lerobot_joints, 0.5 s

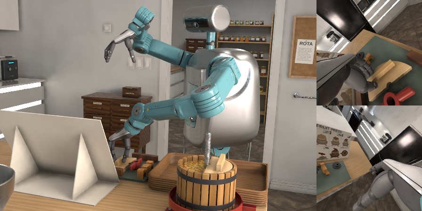R joints 112 11 -67 96 71 -110 77, 457 -4 423, 0 0 -100, 100 0 0, 96, tips 15 -12 123, 21 106 124, 4 106 125. L joints 67 63 -86 112 47 -43 38, 471 244 49, 0 0 -100, -90 44 0, 26, tips 15 -26 125, 24 -67 125, 7 -68 126. Torso joints 359. Base. Camera 518 1595 506, -14 -97 -18, -99 14 3
{"right_j1.pos": 112.4, "right_j2.pos": 11.0, "right_j3.pos": -67.3, "right_j4.pos": 95.6, "right_j5.pos": 71.3, "right_j6.pos": -109.5, "right_j7.pos": 77.4, "right_grip.pos": 100, "right_thumb_x.pos": 15.0, "right_thumb_y.pos": -12.0, "right_thumb_z.pos": 123.1, "right_index_x.pos": 21.2, "right_index_y.pos": 105.6, "right_index_z.pos": 124.3, "right_middle_x.pos": 4.0, "right_middle_y.pos": 106.3, "right_middle_z.pos": 125.3, "left_j1.pos": 66.9, "left_j2.pos": 62.9, "left_j3.pos": -86.3, "left_j4.pos": 112.3, "left_j5.pos": 47.1, "left_j6.pos": -43.2, "left_j7.pos": 37.9, "left_grip.pos": 27, "left_thumb_x.pos": 15.3, "left_thumb_y.pos": -26.4, "left_thumb_z.pos": 124.6, "left_index_x.pos": 24.0, "left_index_y.pos": -67.3, "left_index_z.pos": 125.3, "left_middle_x.pos": 6.7, "left_middle_y.pos": -67.7, "left_middle_z.pos": 125.8, "t1.pos": 359.4, "forward.pos": 0.0, "left.pos": 0.0, "turn_left.pos": 0.0}

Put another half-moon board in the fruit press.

{"right_j1.pos": 112.4, "right_j2.pos": 11.0, "right_j3.pos": -67.3, "right_j4.pos": 95.6, "right_j5.pos": 71.3, "right_j6.pos": -109.5, "right_j7.pos": 77.4, "right_grip.pos": 100, "right_thumb_x.pos": 15.0, "right_thumb_y.pos": -12.0, "right_thumb_z.pos": 123.1, "right_index_x.pos": 21.2, "right_index_y.pos": 105.6, "right_index_z.pos": 124.3, "right_middle_x.pos": 4.0, "right_middle_y.pos": 106.3, "right_middle_z.pos": 125.3, "left_j1.pos": 66.3, "left_j2.pos": 62.6, "left_j3.pos": -86.4, "left_j4.pos": 111.7, "left_j5.pos": 46.5, "left_j6.pos": -42.6, "left_j7.pos": 38.0, "left_grip.pos": 20, "left_thumb_x.pos": 15.3, "left_thumb_y.pos": -31.4, "left_thumb_z.pos": 124.6, "left_index_x.pos": 24.0, "left_index_y.pos": -63.8, "left_index_z.pos": 125.3, "left_middle_x.pos": 6.6, "left_middle_y.pos": -62.7, "left_middle_z.pos": 125.8, "t1.pos": 359.4, "forward.pos": 0.1, "left.pos": -0.3, "turn_left.pos": 0.0}
